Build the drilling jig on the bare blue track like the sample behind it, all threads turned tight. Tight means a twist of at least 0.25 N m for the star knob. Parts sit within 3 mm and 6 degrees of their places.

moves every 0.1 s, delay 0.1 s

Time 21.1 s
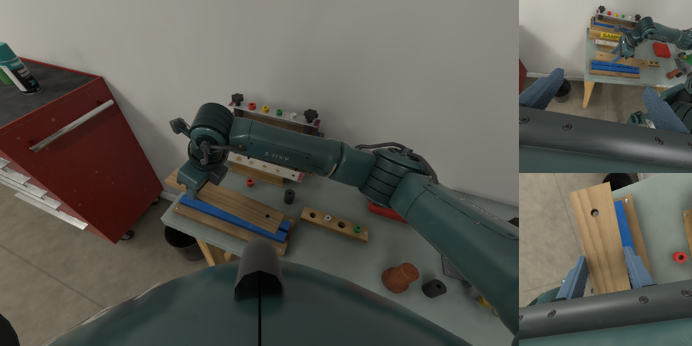C548 R461603330467593516544500590049e554567307 L404522268547555569584496446110e381559195 E500549

R490517497
R497509499
R500502500500500500500
hold
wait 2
R507500505
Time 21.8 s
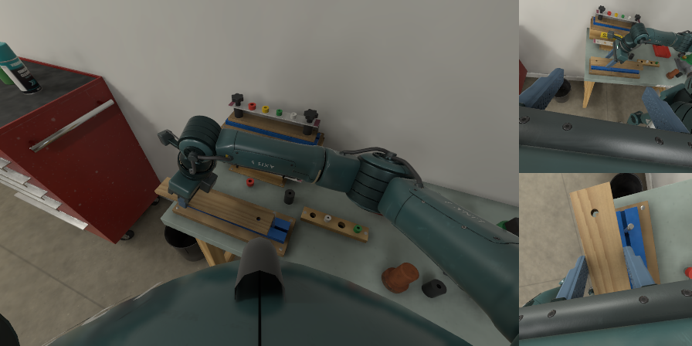C548 R457608329466593514539500592049e549568306 L404522268547555569584496446110e381559195 E500549

R513501510
R517501514500500501500
R517501514
R515501512
R511501509
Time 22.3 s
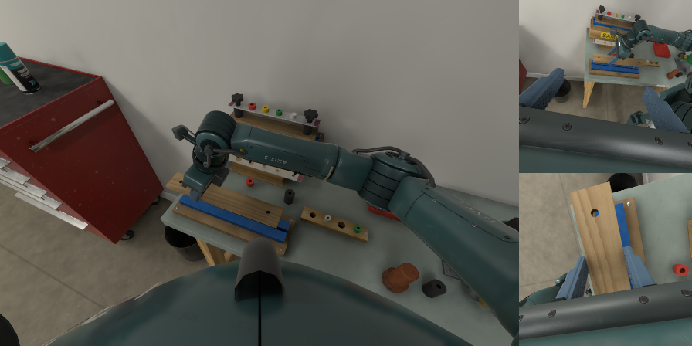C548 R464609334465593515539500592049e555568307 L404522268547555569584496446110e381559195 E500549

R506501505
hold
R500500500501500500500
hold
hold
